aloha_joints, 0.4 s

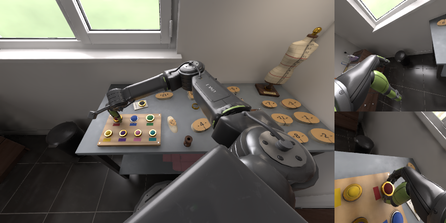R joints 87 25 -101 94 -130 62 -108, 551 -34 34, 0 0 -100, 98 19 0, 41, tips 15 17 125, 24 73 126, 6 73 125, -10 42 56, -22 42 51. L joints 115 76 -70 99 88 -98 22, 424 419 361, 0 0 -100, -100 0 0, 96, tips 15 12 123, 21 -106 124, 4 -106 125, -13 -107 122, -28 -104 102. Torso joints 316. Base. Head -35 49. Camera 86 -43 521, 53 -38 -76, -57 -82 0
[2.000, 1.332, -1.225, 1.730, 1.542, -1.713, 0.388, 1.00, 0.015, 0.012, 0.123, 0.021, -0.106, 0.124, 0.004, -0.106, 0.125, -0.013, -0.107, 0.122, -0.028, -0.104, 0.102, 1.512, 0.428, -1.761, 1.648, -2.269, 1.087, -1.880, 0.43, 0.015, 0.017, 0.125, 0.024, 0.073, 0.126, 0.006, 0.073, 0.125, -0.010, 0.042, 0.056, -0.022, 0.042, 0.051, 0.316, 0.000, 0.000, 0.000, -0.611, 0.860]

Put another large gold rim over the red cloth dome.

[2.000, 1.332, -1.225, 1.731, 1.542, -1.713, 0.388, 1.00, 0.015, 0.012, 0.123, 0.021, -0.106, 0.124, 0.004, -0.106, 0.125, -0.013, -0.107, 0.122, -0.028, -0.104, 0.102, 1.511, 0.429, -1.762, 1.648, -2.270, 1.087, -1.879, 0.53, 0.015, 0.013, 0.125, 0.024, 0.078, 0.126, 0.006, 0.079, 0.125, -0.010, 0.042, 0.056, -0.021, 0.042, 0.051, 0.316, 0.000, 0.000, 0.000, -0.611, 0.860]
